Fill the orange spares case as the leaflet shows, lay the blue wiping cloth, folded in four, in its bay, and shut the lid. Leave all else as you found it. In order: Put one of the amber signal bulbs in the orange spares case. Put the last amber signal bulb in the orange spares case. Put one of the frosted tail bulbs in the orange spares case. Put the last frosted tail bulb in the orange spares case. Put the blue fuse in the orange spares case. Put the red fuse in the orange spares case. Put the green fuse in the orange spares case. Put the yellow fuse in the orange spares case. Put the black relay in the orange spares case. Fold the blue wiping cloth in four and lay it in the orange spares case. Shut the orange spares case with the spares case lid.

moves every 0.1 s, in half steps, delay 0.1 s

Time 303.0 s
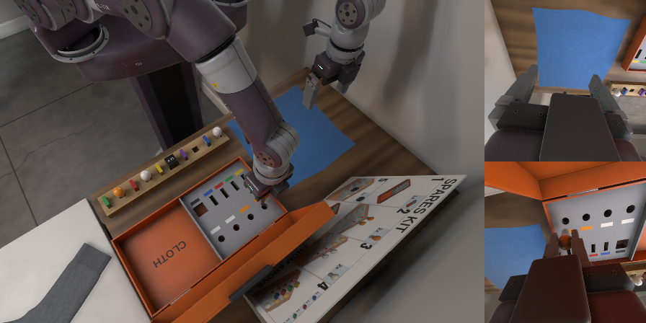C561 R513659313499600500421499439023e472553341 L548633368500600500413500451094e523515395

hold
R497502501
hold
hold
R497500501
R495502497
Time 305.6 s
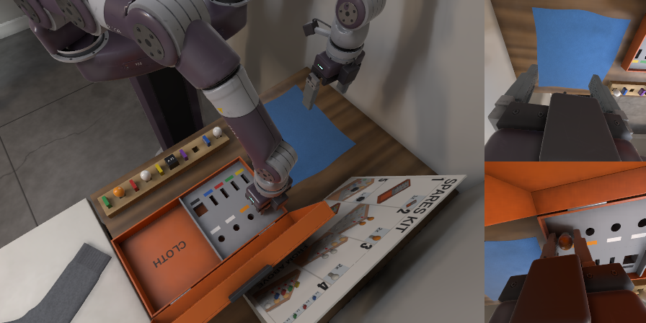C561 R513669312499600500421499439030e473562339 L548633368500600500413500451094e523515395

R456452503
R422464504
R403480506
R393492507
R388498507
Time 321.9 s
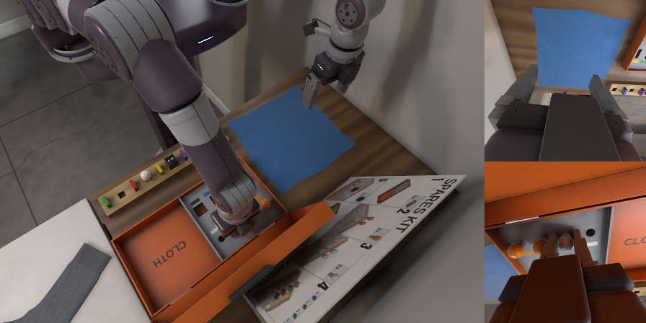C561 R495670298501600501421501439030e463558328 L548633368500600500413500451094e523515395

R496462502
R479450511
R452454525
R425470539
R409484545
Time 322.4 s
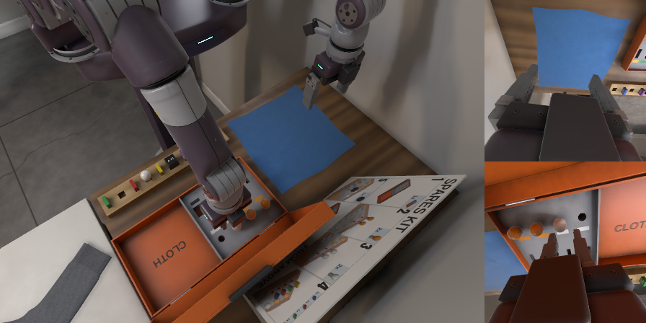C561 R489661301501600500421501439030e460548330 L548633368500600500413500451094e523515395

R404494549
R403498551
R402498550501500503508
R402498550
R402498550
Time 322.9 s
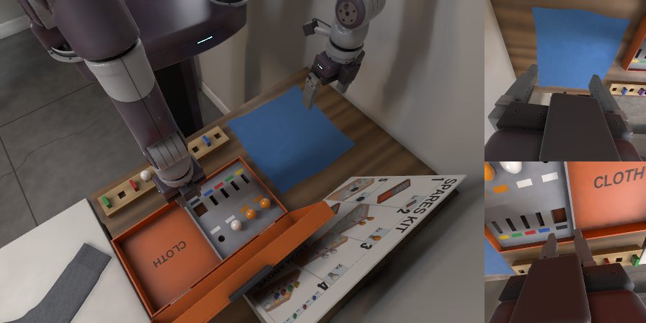C561 R464659315501600500421501439038e451536331 L548632368500600500413500451094e523515395

R403498551499500502500
R407498549e447492514 Le502500497
R416500545e437498530 Le503500495
R429500539e445502529 Le503500495
R447500529e460500520 Le503500495
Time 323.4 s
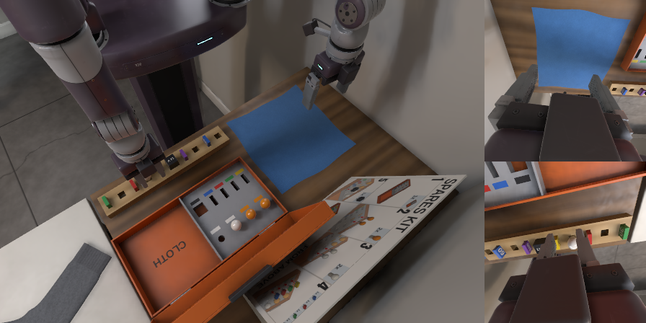C561 R441659327500600499421500439038e437533335 L548632368500600500413500451094e523515395

R468500518e480500506
R485502510e494500499
hold
hold
R499498502500500500500
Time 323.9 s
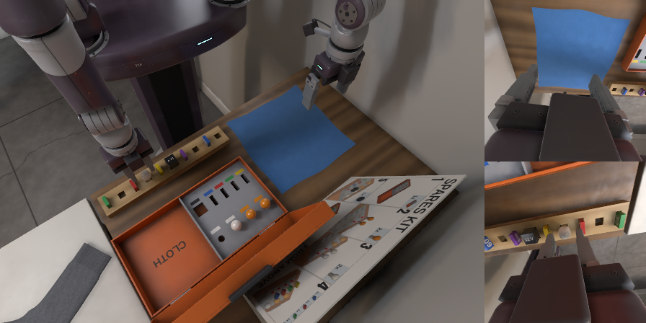C561 R436659330500600500421500439038e431533339 L548633368500600500413500451094e524515394

R498508503
R499524506e513522482
R501534505e517532475
R501534503e514534478
R499528502e508528484
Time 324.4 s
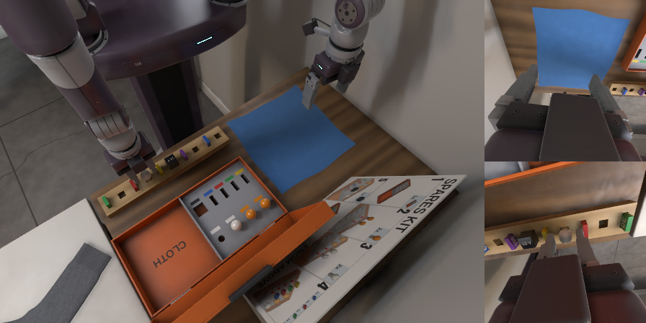C561 R436665331500600500421500439038e433537335 L548633368500600500413500451094e524515394

R498516503
R499506502
hold
R499500502
R499500502500500500477
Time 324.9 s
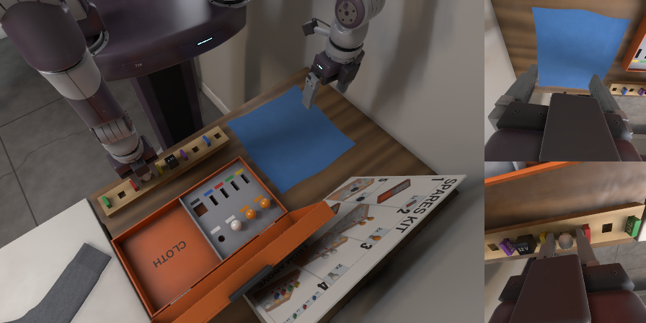C561 R436668331500600500421500439038e435541333 L548632368500600500413500451094e523515395

hold
hold
hold
R499494502
R499476502
R501454498
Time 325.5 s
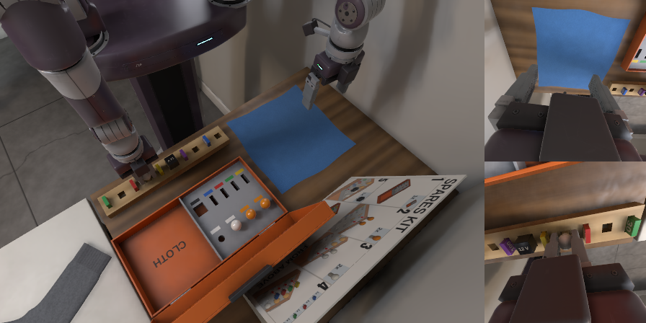C561 R436667331500600500421500439023e435541333 L548632368500600500413500451094e523515394

R515444490e500448516 Le500500500
R533444476e518450497 Le499500502
R554464458e533472485 Le499502502
R572486443
R582496438
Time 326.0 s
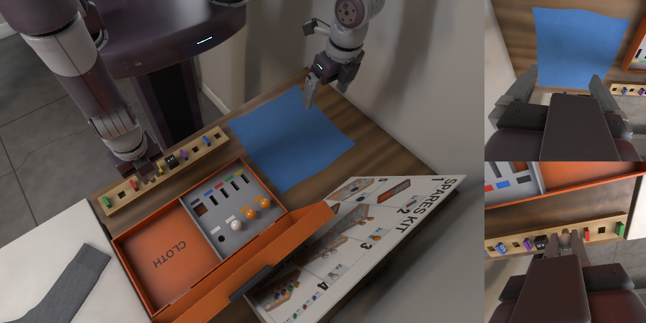C561 R444656324500600500421500439023e437530335 L548632368500600500413500451094e523515395

R584496439
R580496441
R580496441
R581496439
R581496439499498497500
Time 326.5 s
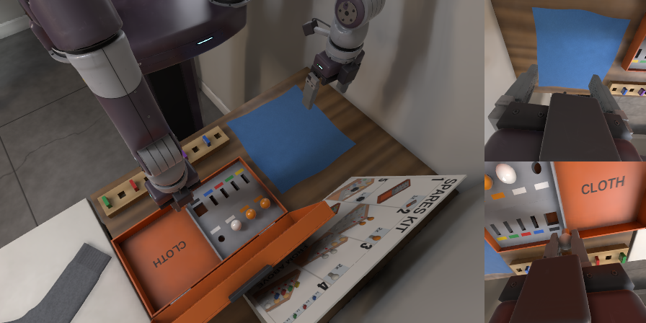C561 R466655307499600500421499439023e447535332 L548632368500600500413500451094e523515395

R577496439
R572500443
R555514459
R538528472
R518534485
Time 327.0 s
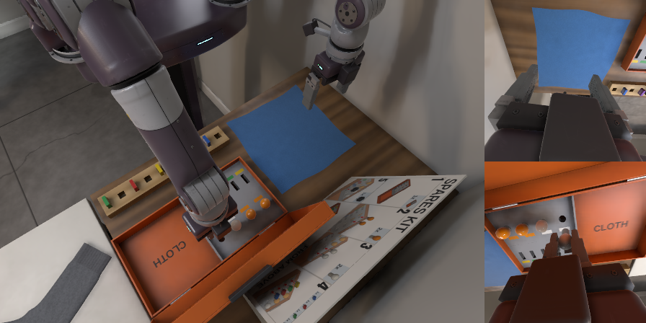C561 R485657292499600501421500438023e454546328 L548632368500600500413500451094e523515395

R505534496
R500520500
R497506501
hold
hold
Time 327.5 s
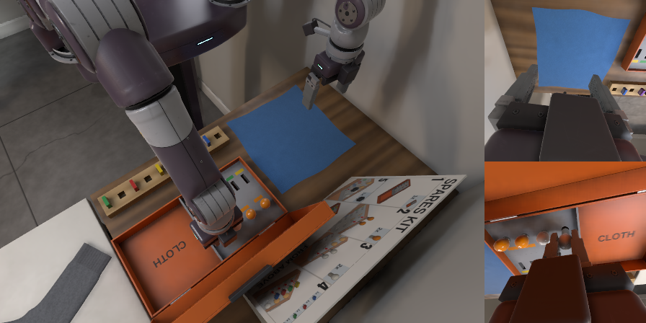C561 R486663291500600500421500438023e456553326 L548632368500600500413500451094e523515395

hold
R498502503
R497506505501500498500
R497508505
R498510503
R499510502
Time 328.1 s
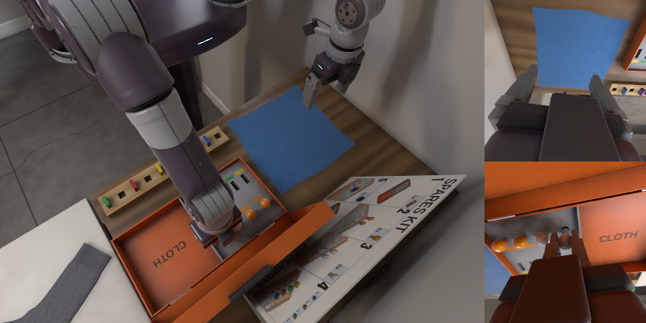C561 R486665291501600500421501438023e456554326 L548632368500600500413500451094e523515395

R499508502
R497508501
R497508501
R497508501
R498510503
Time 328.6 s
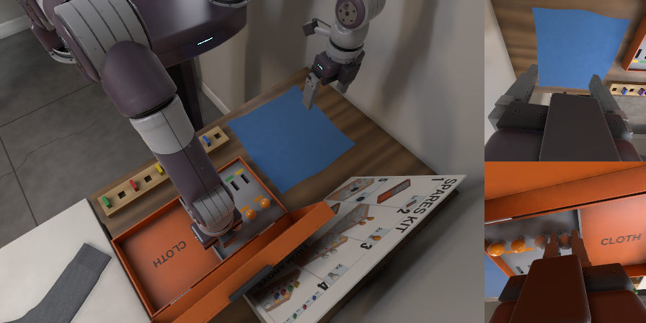C561 R486667291501600500421501438023e457556325 L548632368500600500413500451094e523515395

R498510503
R499508502
R497504501
hold
hold
R497500501500500500510
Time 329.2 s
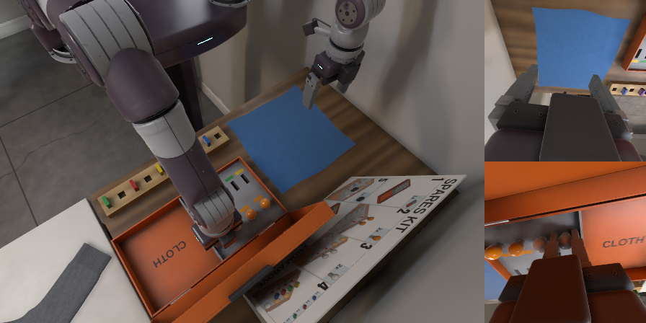C561 R486670291501600500421501438023e457558325 L548632368500600500413500451094e523515395

R497500501500500500507
hold
hold
R497486501
R496462502
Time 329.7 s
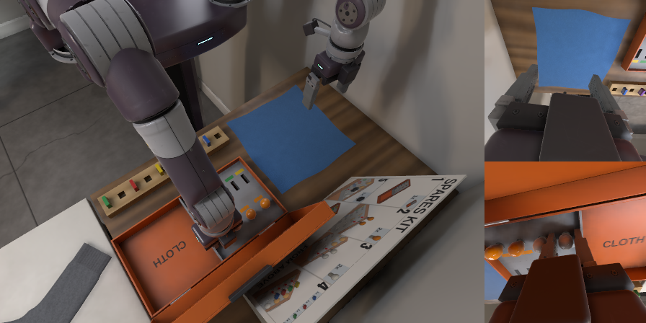C561 R486670292501600501421501438033e457558325 L548633368500600500413500451094e523515395

R494450522
R486458557
R480474586
R478492601
R478502606
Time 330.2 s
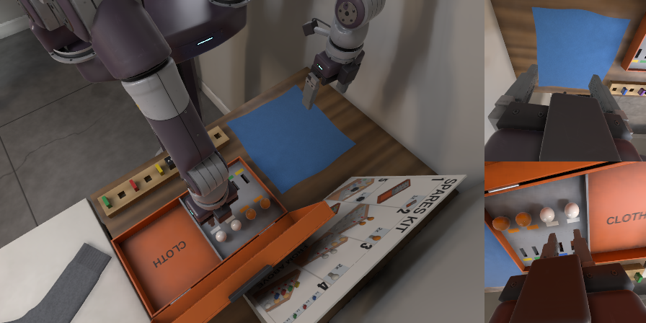C561 R484660305501600500421501438030e456546331 L548632368500600500413500451094e523515395

R477504608
R477504608502500501493
R476506609
R476506609
R477506608
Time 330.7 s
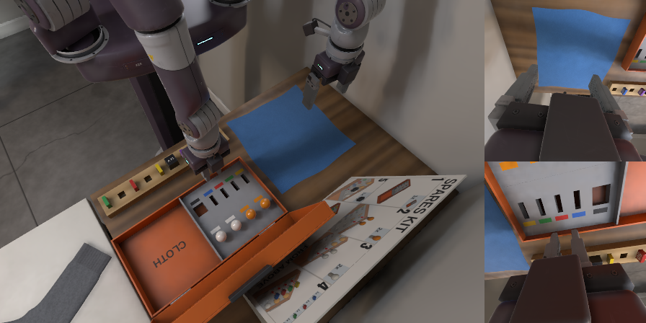C561 R478662333501600500421500438023e460538344 L548632368500600500413500451094e523515395

R477504603
R479504592
R482502576e522498549 Le499500502
R489502557501500503500e525498536 Le498502503
R495500535e514500523
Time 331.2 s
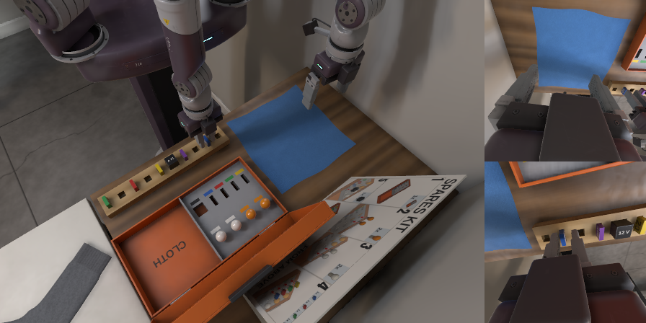C561 R473663357500600499421500438023e466536359 L548633368500600500413500451094e523515395

Re501500510
R499498502501500498500
hold
hold
R499498502
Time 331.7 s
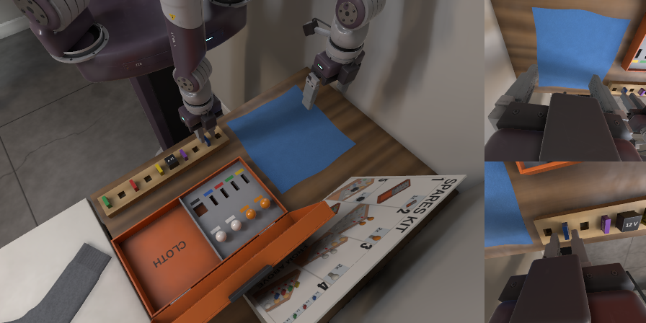C561 R473663360500600500421500439023e467536362 L548632368500600500413500451094e523516395

hold
hold
hold
R497512498
R496524495
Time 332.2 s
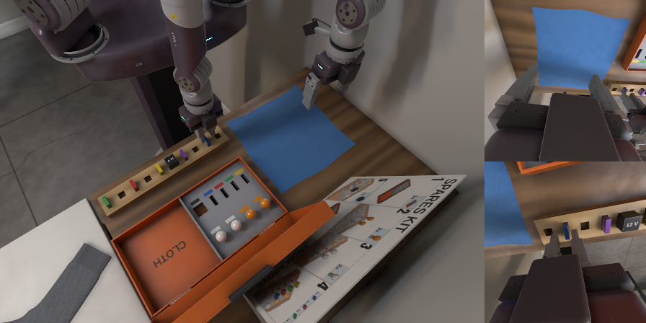C561 R473664360500600500421500439023e467536362 L548632368500600500413500451094e523516395

R497526498
R498520499
R497514501
R497508501
hold
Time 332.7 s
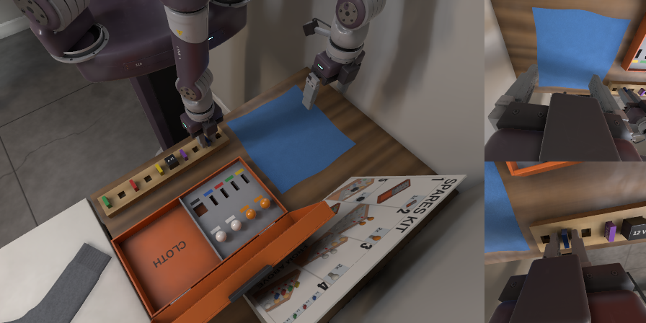C561 R473669359500600500421500439023e470542361 L548633368500600500413500451094e523516395

hold
R497498501500500500477
hold
hold
hold
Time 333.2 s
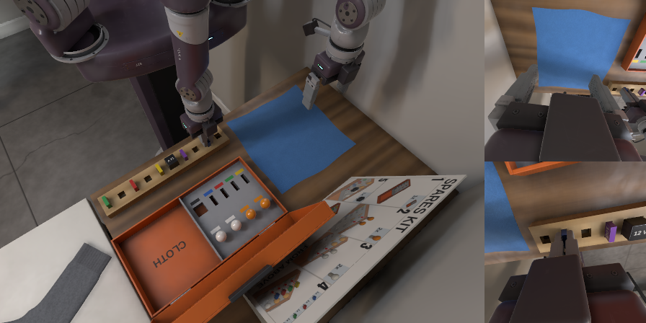C561 R473670359500600500421500438008e470543361 L548633368500600500413500451094e523516395

R499496502
R499478502
R499458497
R499446483
R503446464
R508466437
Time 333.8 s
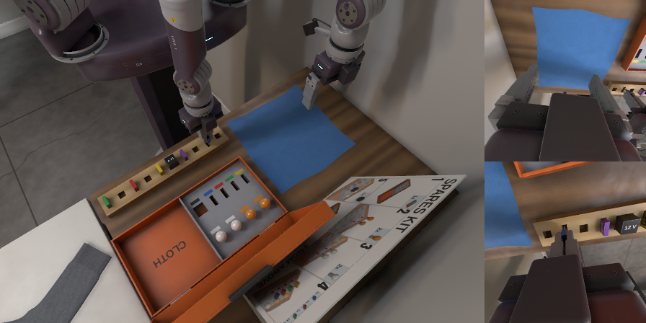C561 R473662358500600500421500439008e466535361 L548633368500600500413500451094e523516395

R515488413
R515500402
R514504401
R514504403
R515504406
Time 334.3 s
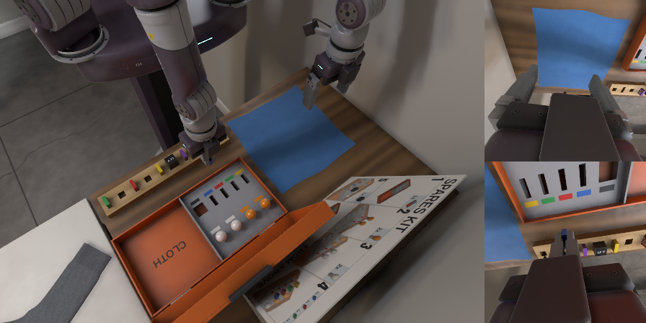C561 R477659336500600501421501438008e460534347 L548633368500600500413500451094e523516395

R512506416
R509512431
R505520456
R503524480
R500516493
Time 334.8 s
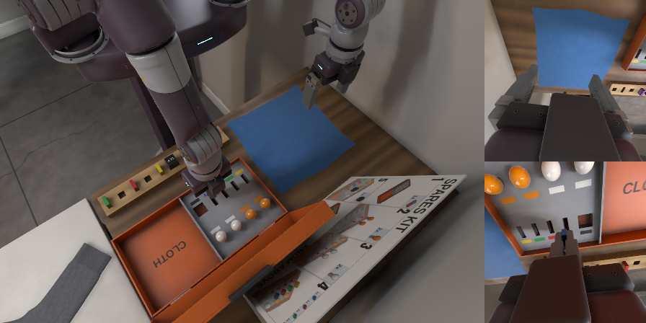C561 R480662317500600501421500439008e458541337 L548632368500600500413500451094e523515395

hold
hold
hold
R499502502
R499506502500502500500
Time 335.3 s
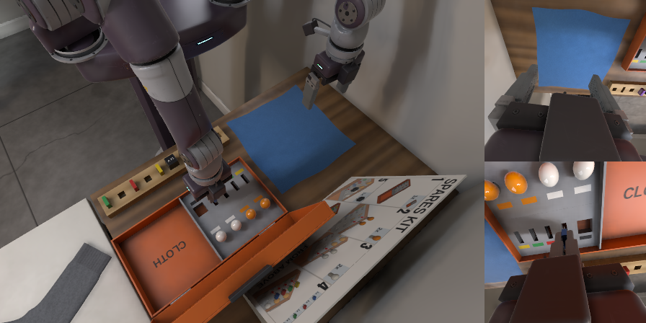C561 R480664316500600500421500439008e459543336 L548632368500600500413500451094e523515395

R498508503
R498510503
R499510502
R497510501
R498508499
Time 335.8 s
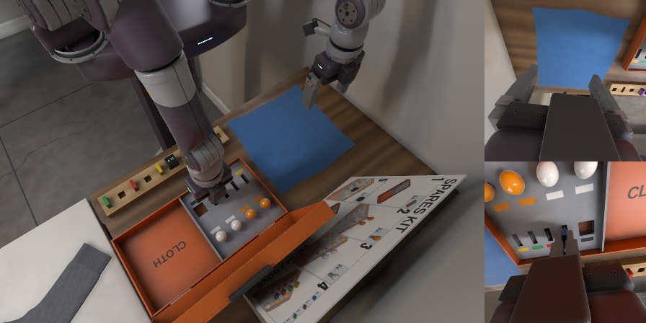C561 R480667316500600500421500439008e460545335 L548632368500600500413500451094e523515395

R500508500
R499508502
R496510502
R497510501
R497508501
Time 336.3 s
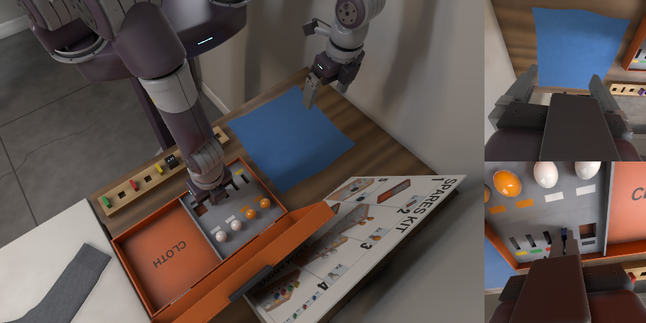C561 R480670316500600500421500439008e460548334 L548632368500600500413500451094e523515395

R497506501
hold
hold
R499500502500500500510
R499500502500500500508
hold
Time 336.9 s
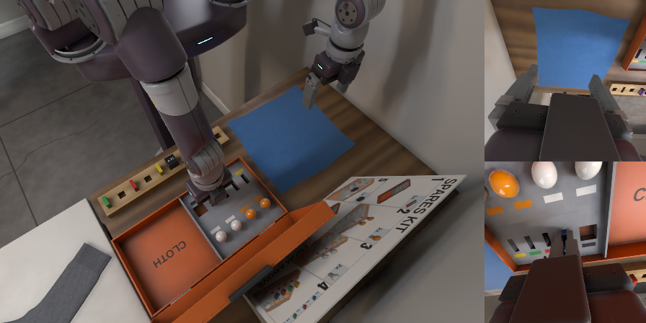C561 R480671316500600500421500439014e461549334 L548632368500600500413500451094e523515395

hold
R497490501
R495472501
R482458503
R451462508
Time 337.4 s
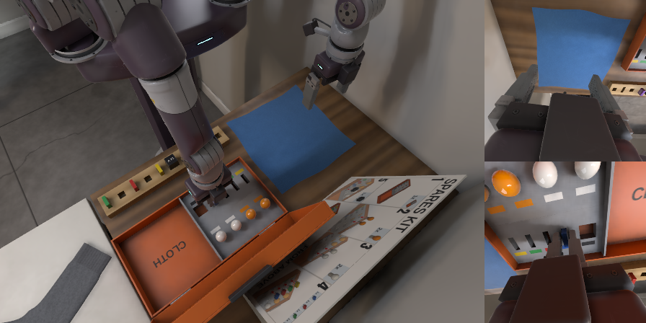C561 R480669316500600500421500439016e460547335 L548633368500600500413500451094e523515395

R422476513
R405490515
R400498514
R400500514
R400500514499500502507
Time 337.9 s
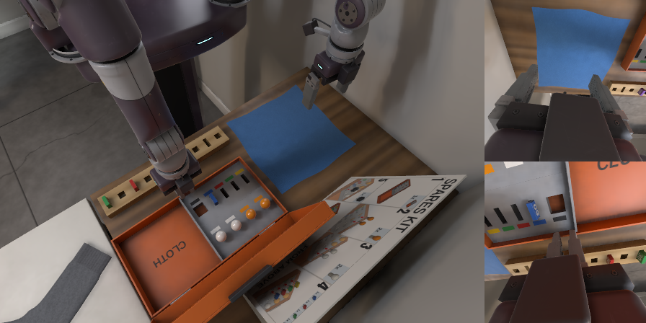C561 R461663319501600500421501439016e449538333 L548632368500600500413500451094e523515395

R399500516e450492463 Le500500500
R404500516e448496462
R417500513
R430502511
R447500510
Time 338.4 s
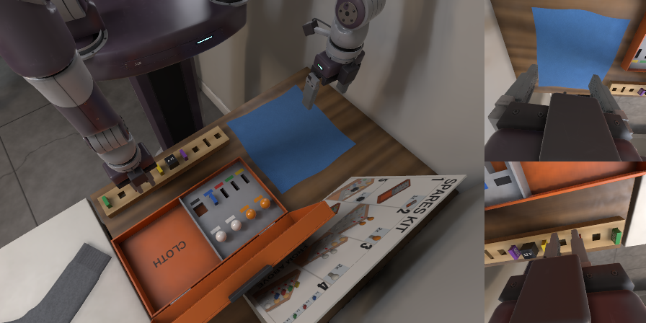C561 R436663323501600500421500439023e434536325 L548632368500600500413500451094e523515395

R465500507
R483500501
hold
R499498502
hold
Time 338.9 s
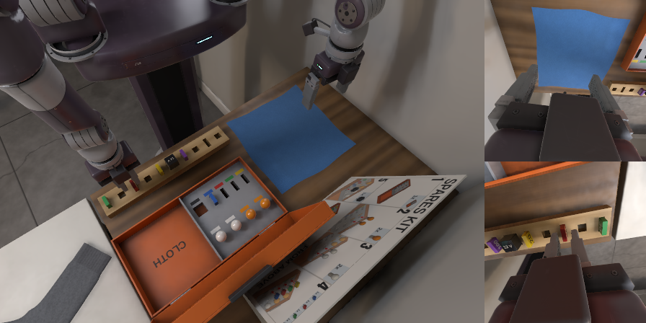C561 R428664324500600500421500439023e428536323 L548632368500600500413500451094e523515395

R500502504500498500500
R501514505
R503524507
R502524504
R501518503
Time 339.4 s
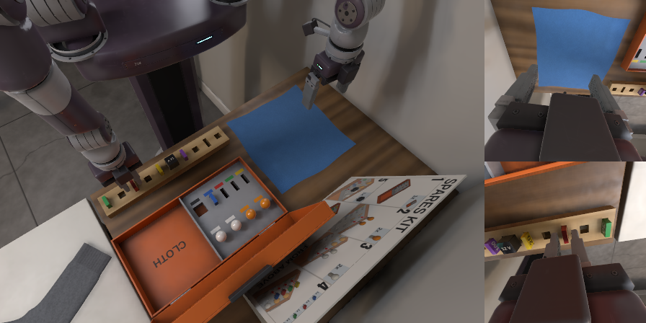C561 R428666325500600500421500438023e429539322 L548632368500600500413500451094e523515395

R499510502
R499504502
hold
R499500502
R499500502500500500477
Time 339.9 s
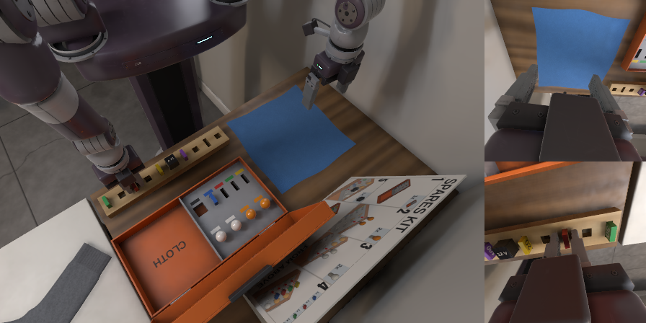C561 R428669325500600500421500438023e430542320 L548632368500600500413500451094e523515395

hold
R499498502
hold
R499496502
R499480502
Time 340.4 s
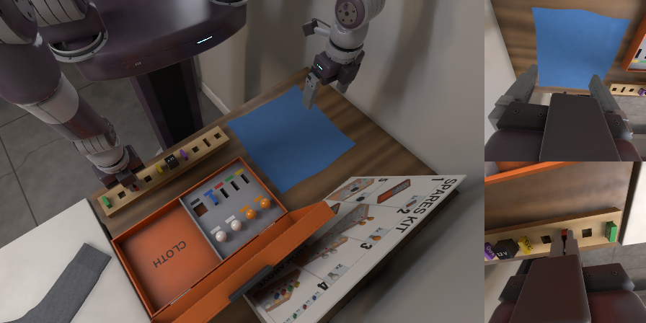C561 R428670325500600500421500438008e430543320 L548632368500600500413500451094e523515395

R500458500
R516446500
R538446500
R567464498
R591486497
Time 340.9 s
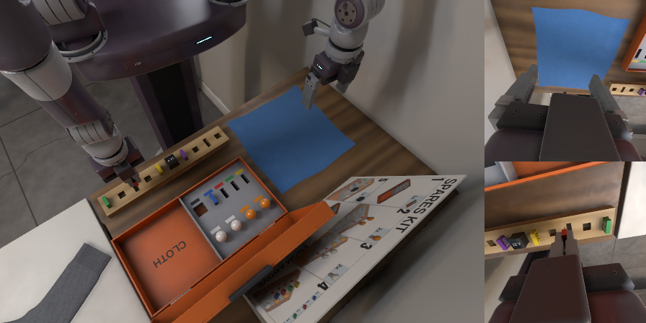C561 R432659325500600500421500438008e432532327 L548632368500600500413500450094e523515395

R602500494
R603504492
R605502493
R605500496
R604502498499502497500
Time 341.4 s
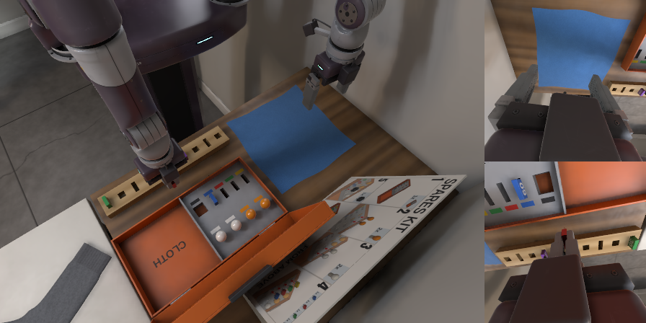C561 R458659323499600500421499439008e449533334 L548633368500600500413500451094e523515395

R603504497
R594506496
R579508497
R553516497
R526526499
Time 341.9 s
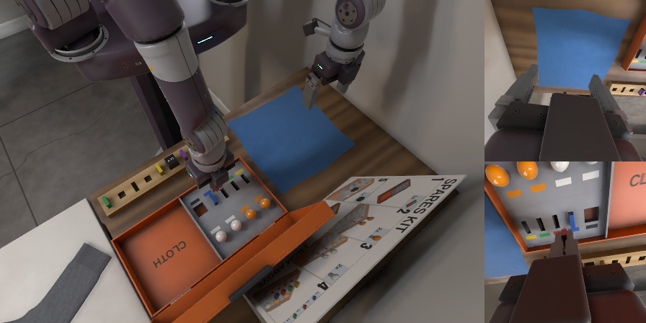C561 R483660321499600500421499439008e461539340 L548633368500600500413500451094e523515395

R509520501
hold
hold
R497500501
R497502501
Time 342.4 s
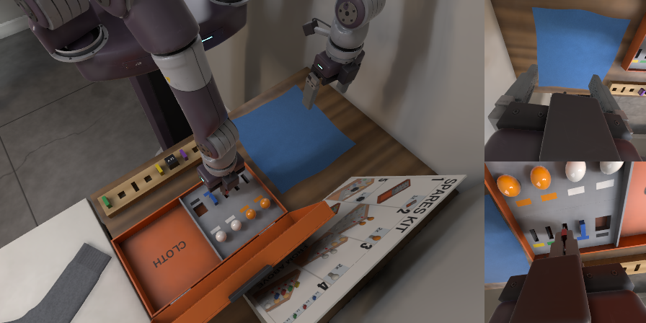C561 R487664321500600500421500439008e464543339 L548632368500600500413500451094e523515395

R496506502502498501500
R496508502
R497510501
R497510501
R497508501
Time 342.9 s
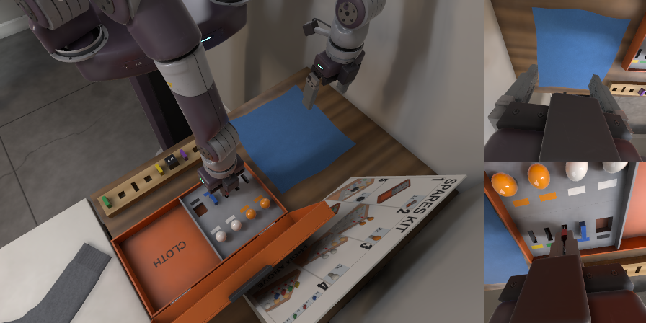C561 R487666321499600501421500439008e464545339 L548633368500600500413500451094e523515395

R499508502
R499510502
R497510501
R497508501
R497508501
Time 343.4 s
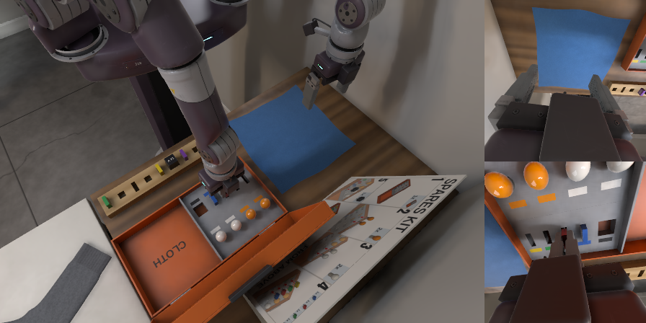C561 R487669321499600501421500439008e465548338 L548633368500600500413500451094e523515395

R499508502
R496506502
hold
hold
R496500502499500502510
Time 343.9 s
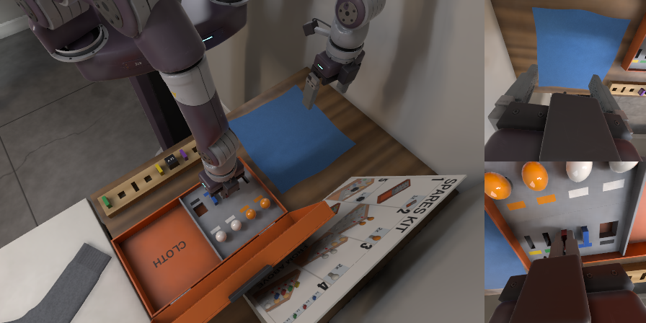C561 R487671321500600500421500439008e466549338 L548633368500600500413500451094e523515395

R496500502499500502508
hold
hold
R497488501
R494466499
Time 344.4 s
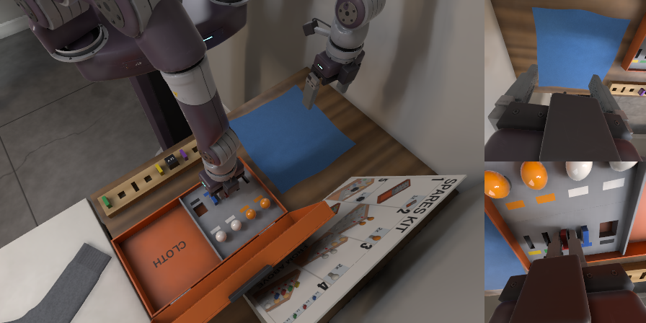C561 R487671321499600500421499439016e466549338 L548633368500600500413500451094e523515395

R476454497
R438464495
R406480489
R389492486
R386498487
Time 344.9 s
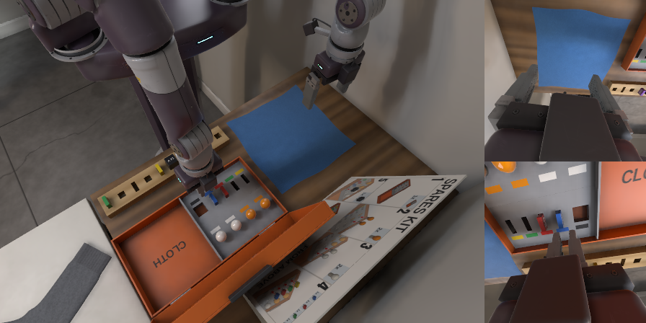C561 R472663320500600500421500439016e458540336 L548633368500600500413500451094e523515395

R388500488
R389500486500500500507
R386500487
R386500487
R388500488e408500482 Le500500500
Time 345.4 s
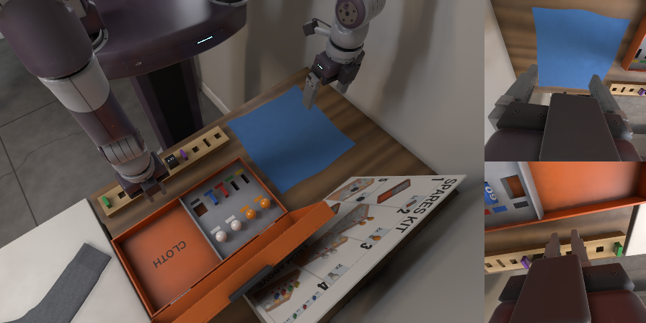C561 R442663317500600500421500438023e440537326 L548632368500600500413500451094e523515395

R392498486e404502496 Le500498500
R402496485e410500497
R417496487
R437496488
R460496489499500502500
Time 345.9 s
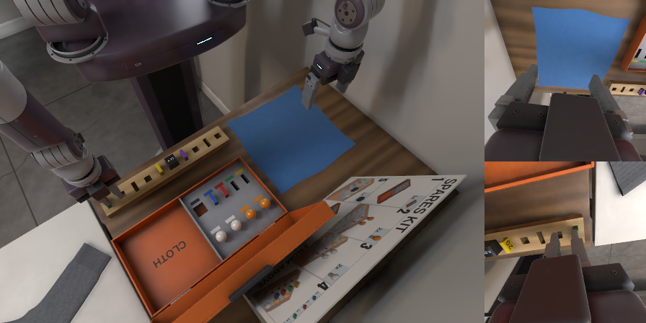C561 R417664315501600500421501438023e417537321 L548632368500600500413500451094e523515395

R481496493
hold
R498496499
hold
R500502500
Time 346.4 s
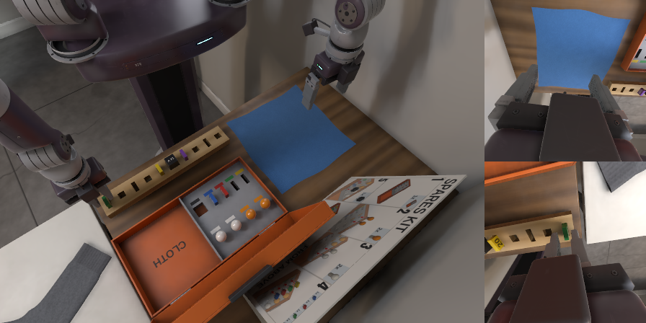C561 R413663314500600500421500438023e412537322 L548632368500600500413500451094e523515395

R500516500
R500524500
R500522500
R499516502
R499510502
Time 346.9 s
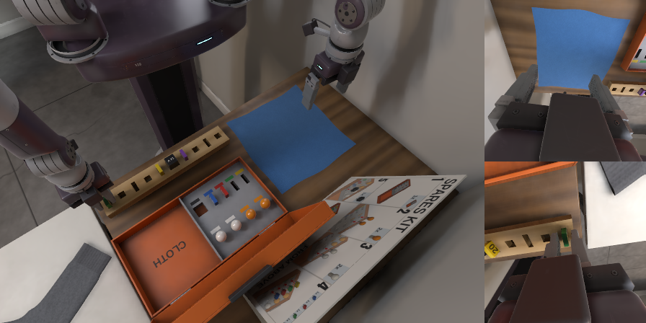C561 R413668313500600500421500438023e413541321 L548632368500600500413500451094e523515395

R499506502
hold
hold
R501498503500500500477
hold
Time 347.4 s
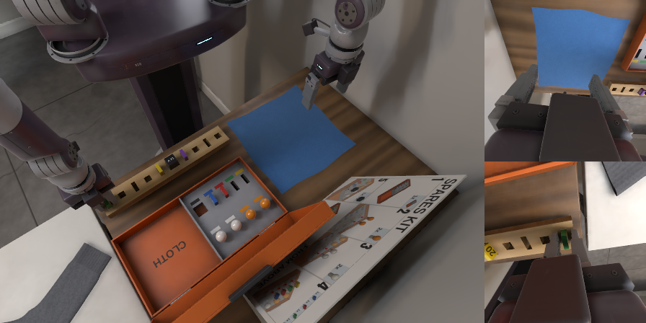C561 R413669313500600500421500438023e412543321 L548632368500600500413500451094e523515395

R499498502
hold
R499498502
R499480502
R501458503
R517446506
